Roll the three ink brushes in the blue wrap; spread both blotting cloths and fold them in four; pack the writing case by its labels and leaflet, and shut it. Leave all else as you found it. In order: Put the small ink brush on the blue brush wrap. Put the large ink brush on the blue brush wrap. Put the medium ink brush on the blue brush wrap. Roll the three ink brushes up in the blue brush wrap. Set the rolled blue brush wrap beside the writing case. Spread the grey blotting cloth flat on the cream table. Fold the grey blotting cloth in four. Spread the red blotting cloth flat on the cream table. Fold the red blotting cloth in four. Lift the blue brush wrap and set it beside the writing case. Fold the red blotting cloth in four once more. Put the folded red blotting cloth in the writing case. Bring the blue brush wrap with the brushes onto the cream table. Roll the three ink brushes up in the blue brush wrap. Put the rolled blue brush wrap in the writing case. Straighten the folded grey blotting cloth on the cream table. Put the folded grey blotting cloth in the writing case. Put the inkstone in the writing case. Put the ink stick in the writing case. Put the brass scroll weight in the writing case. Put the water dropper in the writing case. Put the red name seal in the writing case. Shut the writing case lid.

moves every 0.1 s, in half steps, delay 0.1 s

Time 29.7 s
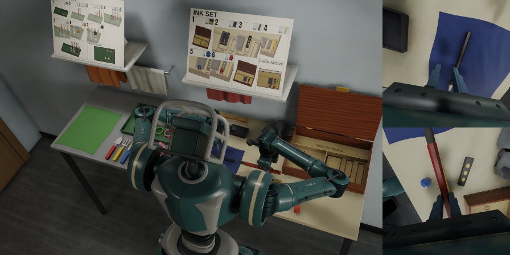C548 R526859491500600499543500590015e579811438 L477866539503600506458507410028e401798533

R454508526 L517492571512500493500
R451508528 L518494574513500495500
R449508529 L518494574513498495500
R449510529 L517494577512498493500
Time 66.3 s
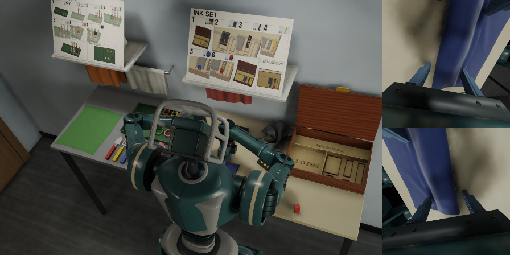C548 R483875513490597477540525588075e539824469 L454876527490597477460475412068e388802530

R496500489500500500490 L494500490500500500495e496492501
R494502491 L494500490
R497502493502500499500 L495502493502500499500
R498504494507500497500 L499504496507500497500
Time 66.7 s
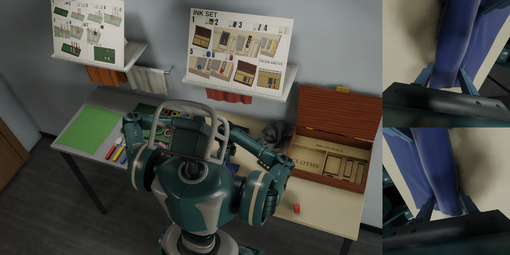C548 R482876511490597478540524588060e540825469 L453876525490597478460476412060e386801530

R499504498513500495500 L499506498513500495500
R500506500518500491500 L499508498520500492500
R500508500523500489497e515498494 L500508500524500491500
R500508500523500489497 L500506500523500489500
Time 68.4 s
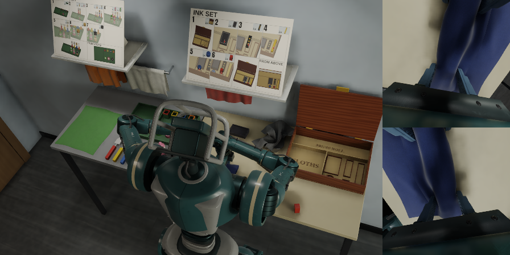C548 R482878511500600500541500591047e543826467 L453878524500600500459500409048e381802528

R500500500500500500496 L500500500500500500496
hold
R500500500500500500496 L500502500500500500496
hold
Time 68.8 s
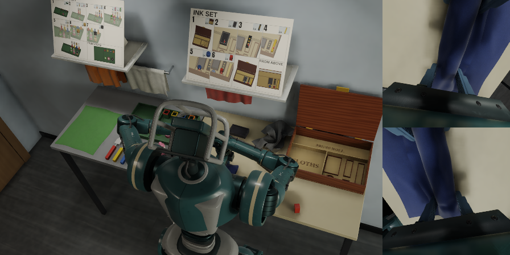C548 R482878511500600500541500591045e543826467 L453878524500600500459500409045e381801528

L500502500500500500496
hold
hold
hold
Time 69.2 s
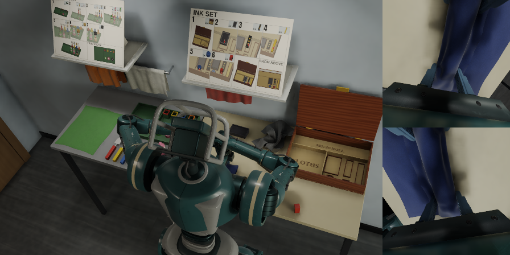C548 R482878511500600500541500591044e543826467 L453878524500600500459500409045e381802528

hold
hold
hold
hold
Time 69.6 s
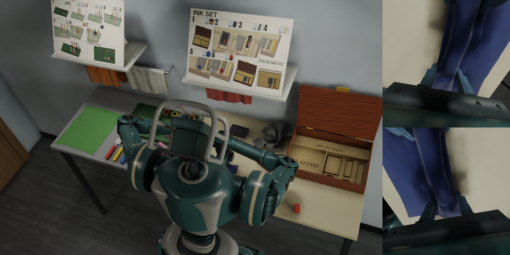C548 R482878511500600500541500591044e543826467 L453878524500600500459500409045e381802528

hold
hold
hold
hold
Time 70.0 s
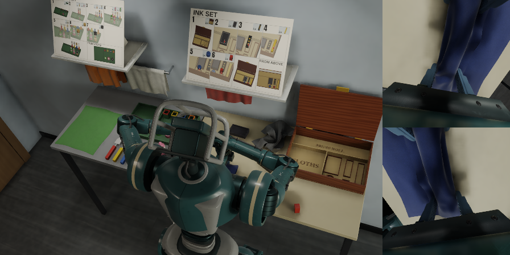C548 R482878511500600500541500591044e543826467 L453878524500600500459500409045e381802528

hold
R501494504 L501494504
R503488507502500499500 L503488507502500499500
R506480510504500499500 L504482511504500499500
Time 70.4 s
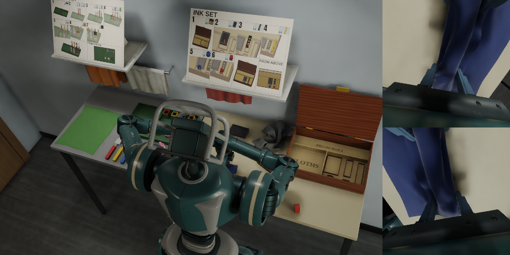C548 R482877512500600500541500591044e543825467 L454877525500600500459500409044e381801528

R507476512506500498500 L505478513506500498500
R508476514506500498500 L506476515506500498500
R508478516506500498500 L507476517506500498500
R509478518507500495500 L507478519507500497500
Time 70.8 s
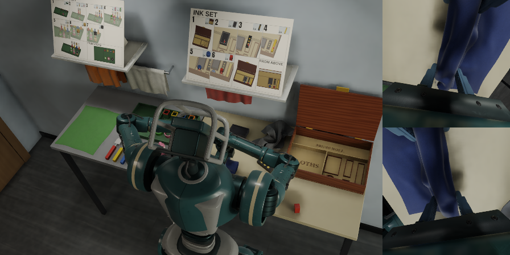C548 R484872515502600504541495591044e544823468 L455872528502600504459504409044e381799528

R510480520509500494500 L508478520509500496500
R511480523512500493500 L510478526513500495500
R514478529515500494500 L512478530514500492500
R513480527517500493500 L513480527516500492500
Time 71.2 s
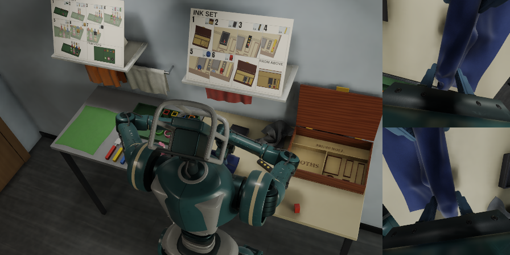C548 R486867520506599513541486590045e545820470 L457868533506599512459513410044e380797528

R512482525518500491500 L509482524519500493500
R510488520520502490500 L509486518520500492500
R507492512522500489500 L505492513522500489500
R503498501527500487500 L501498502527500487500
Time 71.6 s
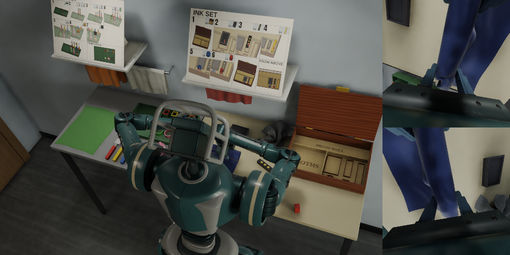C548 R488865524512596526539471587045e546819470 L459865537512596526460529413044e379797528

R498500494531500486500 L496502495531500486500
R496502489531500486500 L494504490532500488500
R496502489527500487500 L494502490528500489500e490512491
R497502493517502493500 L497502493517500493500
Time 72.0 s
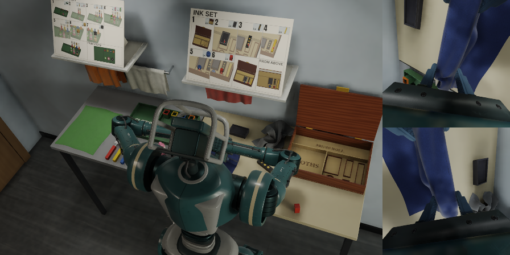C548 R487865522521586546535450579045e546820469 L458865535521586546464550421044e375800525

L499500496
R500500500500500500500
hold
L500500500
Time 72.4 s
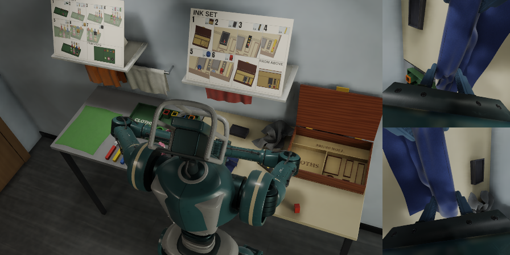C548 R487865522521585548535447578044e546820469 L458865535522585548465553423044e375800525

hold
hold
hold
hold
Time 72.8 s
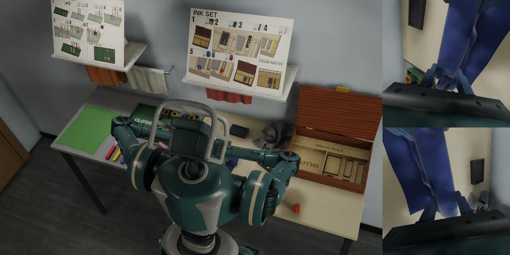C548 R487865522521585548535447578044e546820469 L458865535522585548465553423044e375800525

hold
hold
hold
hold
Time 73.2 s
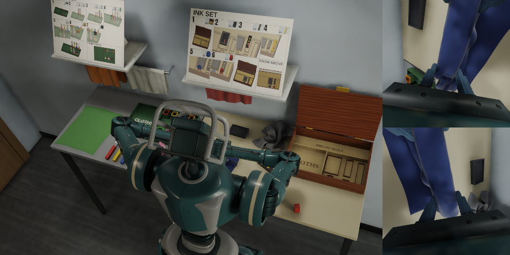C548 R487865522521585548535447578044e546820469 L458865535522585548465553423044e375800525

hold
hold
hold
hold
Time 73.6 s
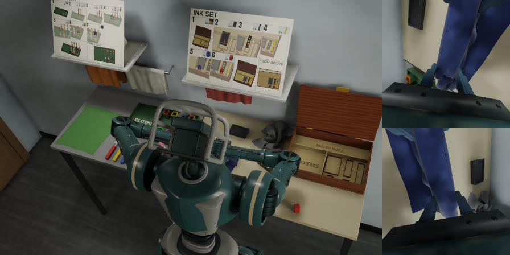C548 R487865522521585548535447578044e546820469 L458865535522585548465553423045e375800525

hold
hold
hold
hold
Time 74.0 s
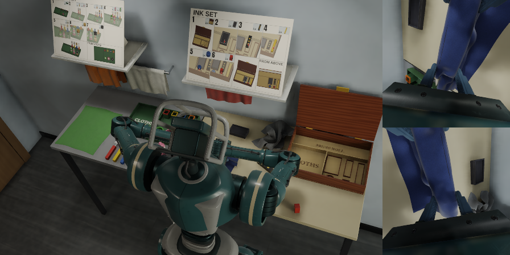C548 R487865522522585548535447577045e546820469 L458865535522585548465553423044e375800525

hold
hold
hold
hold
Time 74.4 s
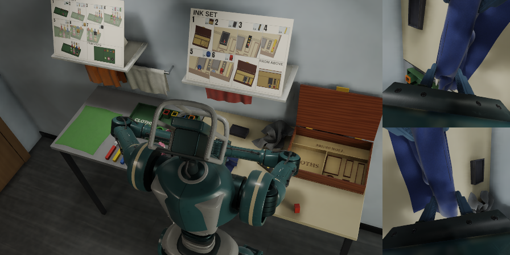C548 R487865522521585548535447578044e546820469 L458865535522585548465553423044e375800525

hold
hold
hold
hold
